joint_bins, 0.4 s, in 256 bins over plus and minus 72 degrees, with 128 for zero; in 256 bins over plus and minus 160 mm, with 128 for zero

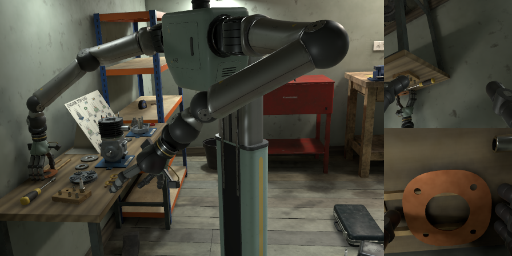R joints 77 45 -124 47 -49 20 54, 559 -535 21, 1 0 -100, 66 75 1, 105, tips 0 -62 145, 23 60 147, 0 60 147, -23 61 147. L joints 88 82 -120 126 -19 -7 -43, 472 233 203, 46 -54 -71, 88 38 28, 85, tips 0 52 145, 23 -103 129, 0 -51 147, -23 -102 129. Torso joints 832. Base. Camera 792 1063 596, -52 -81 -27, -84 55 -5

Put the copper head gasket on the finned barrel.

127 128 128 127 129 128 128 199 128 133 128 128 124 128 128 125 128 128 125 128 128 128 128 128 128 128 128 173 128 128 128 128 128 128 128 128 128 128 128 128 128 128 128 128
